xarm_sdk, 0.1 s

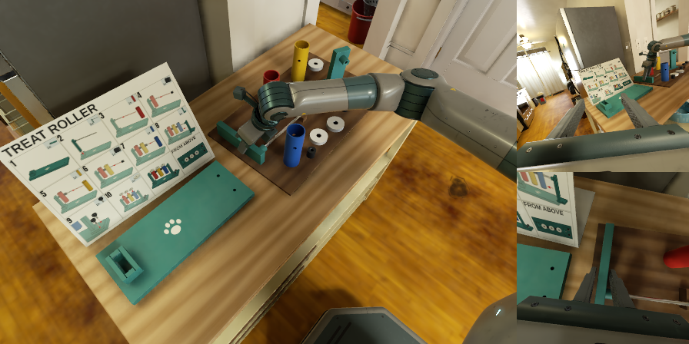R 763 -139 904, 37 1 -93, 3 -100 0, 32. L 445 432 1085, 88 -47 -12, -48 -87 -13, 86. Base. Camera 358 244 1623, 37 -40 -84, -73 -68 0
right.set_servo_cartesian([762.5, -139.2, 904.4, -179.9, -21.8, 1.5])
right.set_gripper_position(212)
left.set_servo_cartesian([445.0, 432.4, 1085.3, -132.5, -79.8, -76.1])
left.set_gripper_position(571)
base.move(0.0, 0.0, 0.0)

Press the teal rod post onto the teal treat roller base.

right.set_servo_cartesian([762.8, -139.6, 903.6, -179.9, -21.9, 1.5])
left.set_servo_cartesian([444.9, 432.5, 1085.3, -132.6, -79.9, -76.1])
base.move(0.0, 0.1, 0.0)
